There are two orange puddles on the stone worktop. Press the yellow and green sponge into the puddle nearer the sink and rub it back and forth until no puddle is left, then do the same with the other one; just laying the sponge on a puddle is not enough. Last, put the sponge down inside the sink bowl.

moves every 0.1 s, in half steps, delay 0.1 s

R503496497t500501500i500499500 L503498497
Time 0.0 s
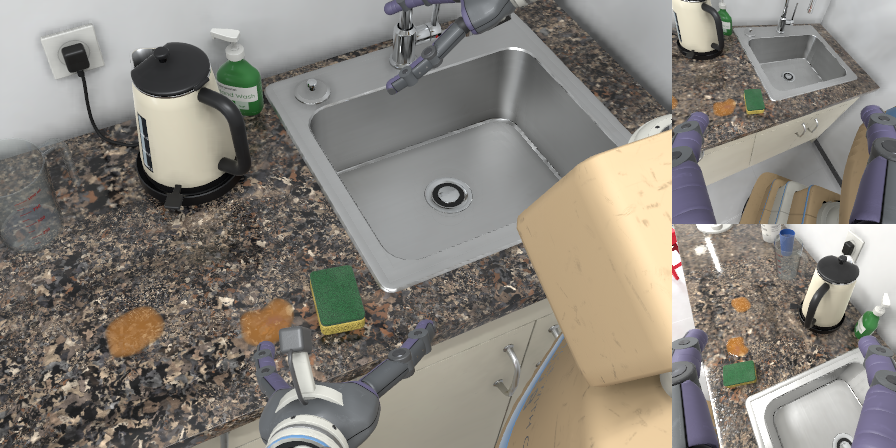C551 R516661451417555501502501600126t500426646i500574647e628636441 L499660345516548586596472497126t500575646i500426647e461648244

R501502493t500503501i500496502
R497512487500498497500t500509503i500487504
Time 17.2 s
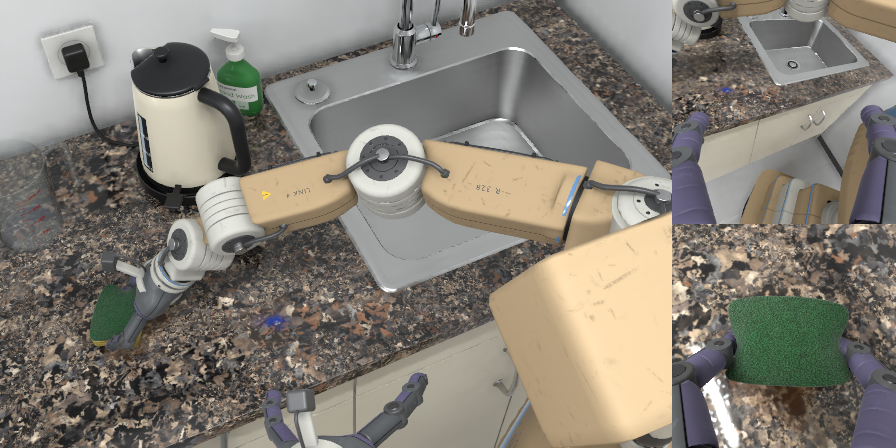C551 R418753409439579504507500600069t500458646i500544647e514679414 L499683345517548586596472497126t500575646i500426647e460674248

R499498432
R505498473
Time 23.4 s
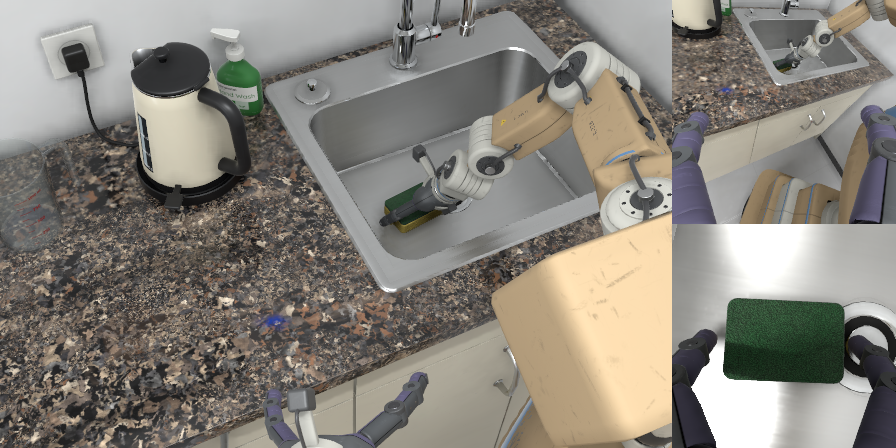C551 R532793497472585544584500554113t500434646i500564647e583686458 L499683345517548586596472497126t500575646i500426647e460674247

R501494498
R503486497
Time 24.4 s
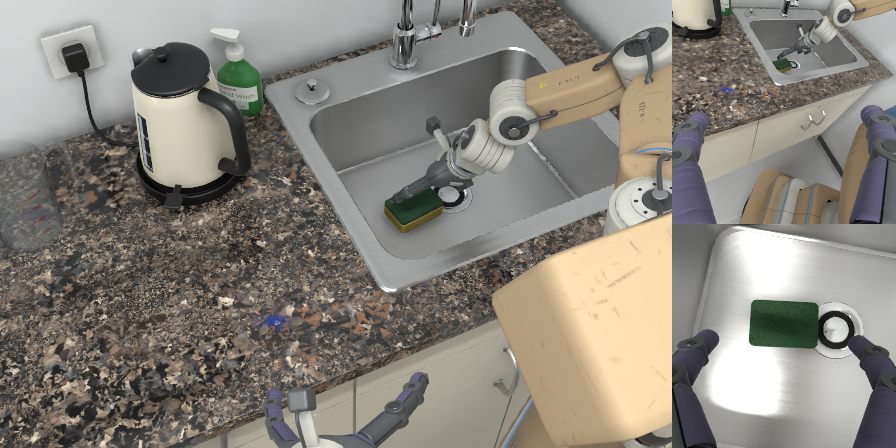C551 R537769490471585545584500554112t500436646i500564647e601677456 L499683345517548586596472497126t500575646i500426647e460674247

R525404461
R525408461498500499500
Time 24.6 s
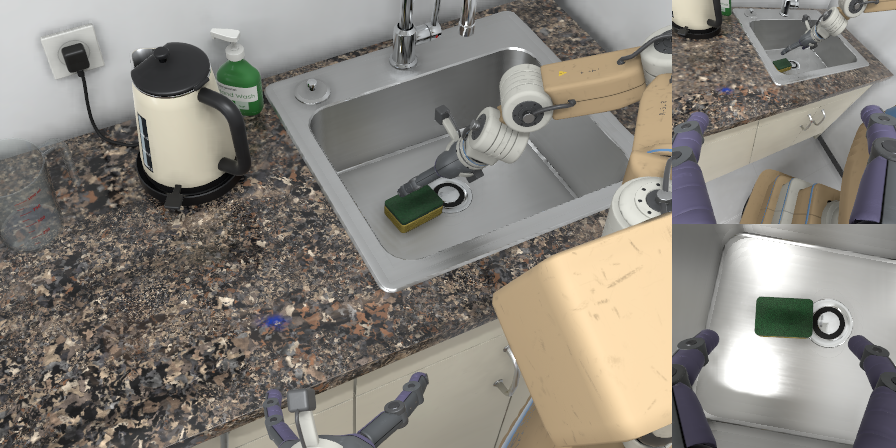C551 R539759486471585545584500554112t500436646i500564647e608676454 L499683345517548586596472497126t500575646i500426647e460674247

R525410461
R521420465
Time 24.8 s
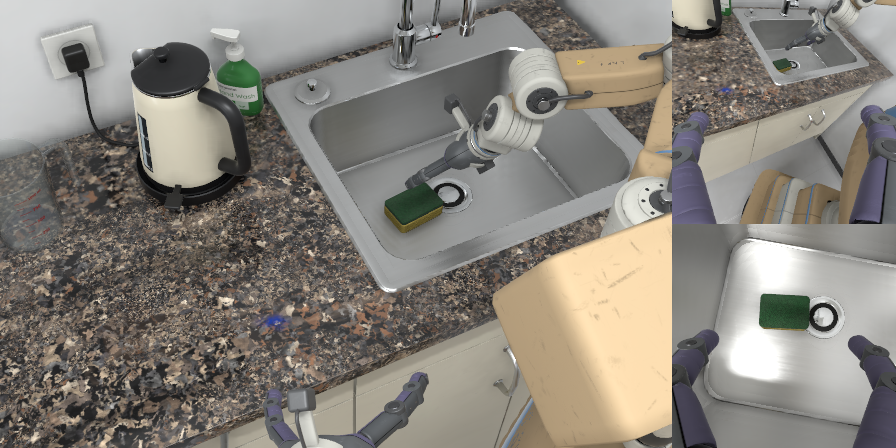C551 R542750482471585544584500554112t500436646i500564647e613675452 L499683345517548586596472497126t500575646i500426647e460674247

R519434471
R514454480
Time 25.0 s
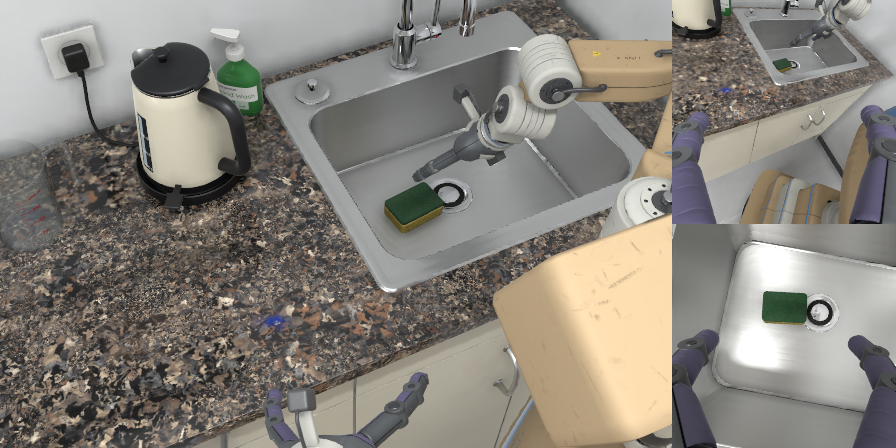C551 R544742479471585544584500554112t500436646i500564647e616674450 L499683345517548586596472497126t500575646i500426647e460674247

R509470486
R504484493
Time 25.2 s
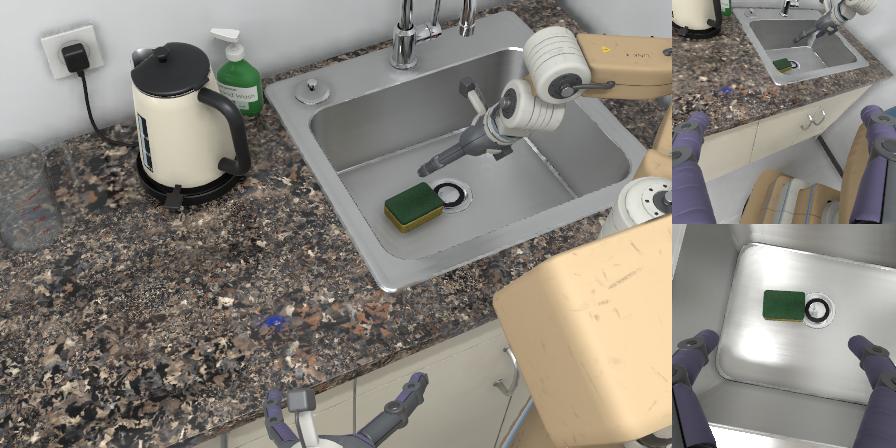C551 R545738477471585544584500554112t500436646i500564647e617674450 L499683345517548586596472497126t500575646i500426647e460674247

hold
hold
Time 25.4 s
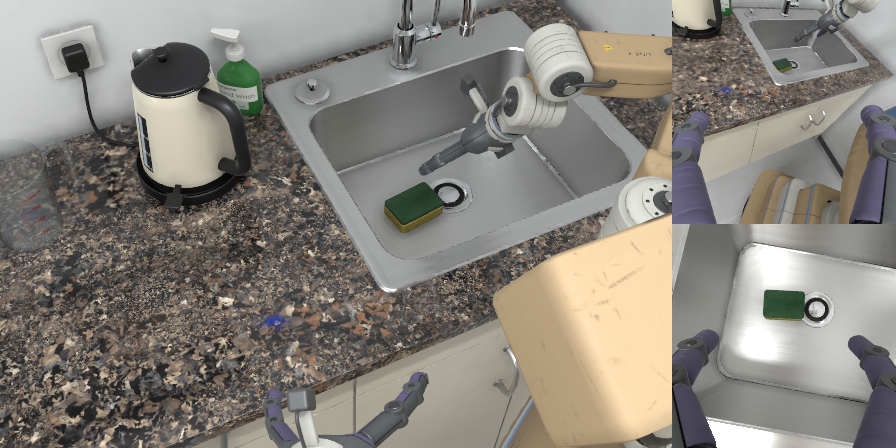C551 R545737477471585544584500554112t500436646i500564647e617674450 L499683345517548586596472497126t500575646i500426647e460674247

hold
hold
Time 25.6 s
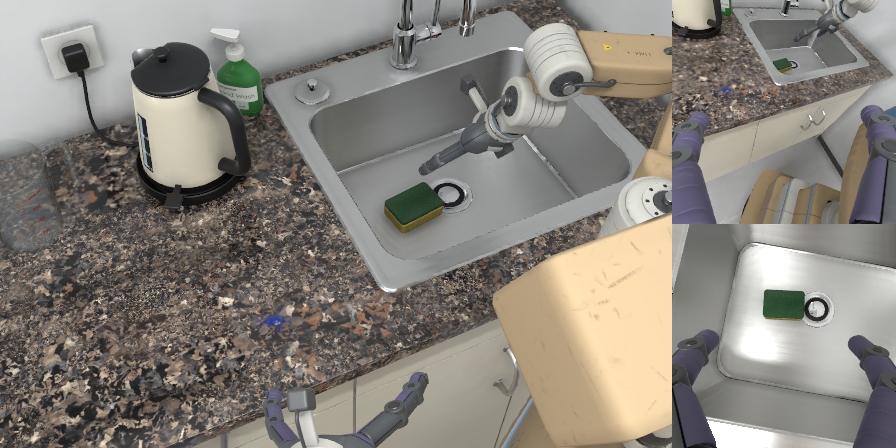C551 R545737477472585544584500554112t500436646i500564647e616674450 L499683345517548586596472497126t500575646i500426647e460674247

hold
hold
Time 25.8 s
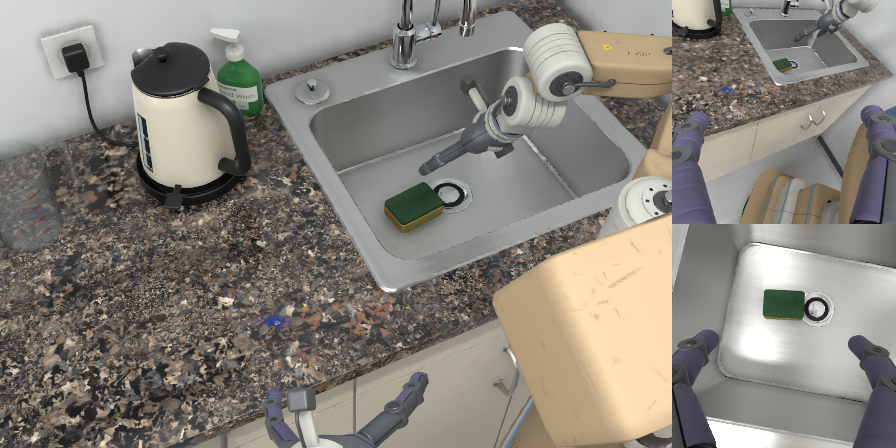C551 R545737477472585544584500554112t500436646i500564647e616674450 L499683345517548586596472497126t500575646i500426647e460674247

hold
hold
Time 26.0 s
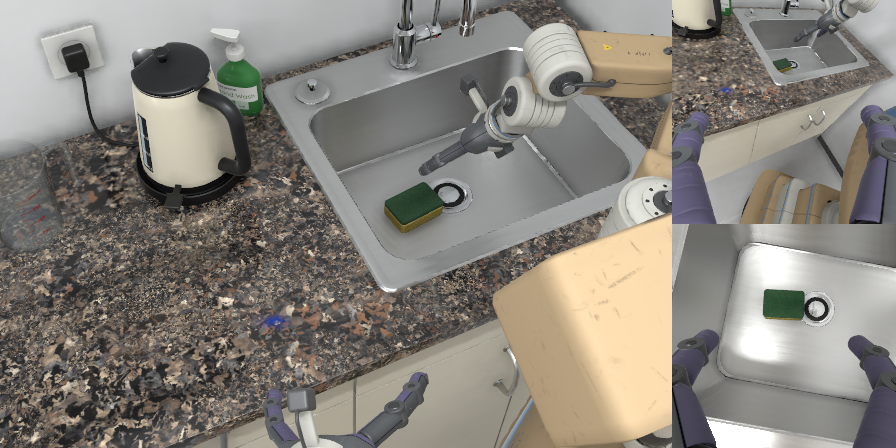C551 R545737477472585544584500554112t500436646i500564647e616674450 L499683345517548586596472497126t500575646i500426647e460674247

hold
hold
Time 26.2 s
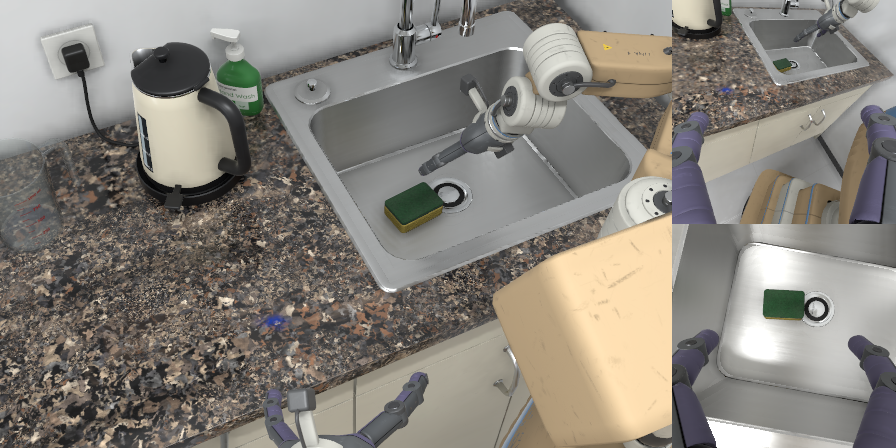C551 R545737477472585544584500554112t500436646i500564647e616674450 L499683345517548586596472497126t500575646i500426647e460674247

hold
hold
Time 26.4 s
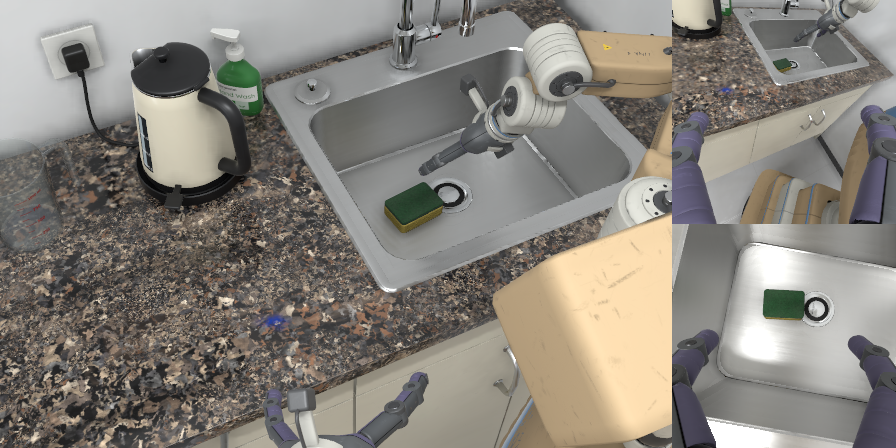C551 R545737477472585544584500554112t500436646i500564647e616674450 L499683345517548586596472497126t500575646i500426647e460674247

hold
hold
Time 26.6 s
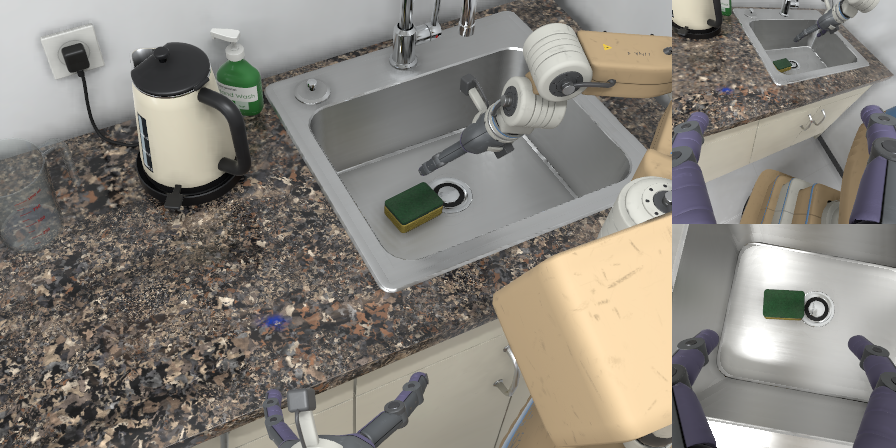C551 R545737477472585544584500554112t500436646i500564647e616674450 L499683345517548586596472497126t500575646i500426647e460674247

done
